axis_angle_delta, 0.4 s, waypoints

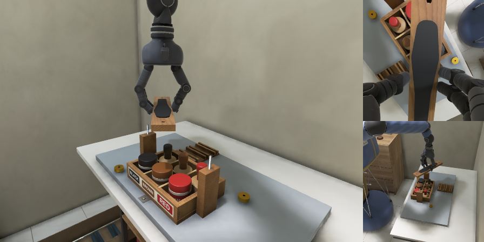R 751 -79 234, 0 0 -100, -85 52 0, 48, tips 0 -35 176, 15 35 178, -15 35 178. Base. Camera 445 -565 376, 58 75 -31, 80 -60 3

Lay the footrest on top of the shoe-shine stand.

position: -1.9 -7.9 -1.2; rotation: -0.02 -0.01 1.00 31.6; gripper: 3.3; thumb: 0.0 2.1 -0.6; index: 0.0 -1.7 -0.4; middle: 0.0 -1.7 -0.4
base: 0.0 0.0 0.0
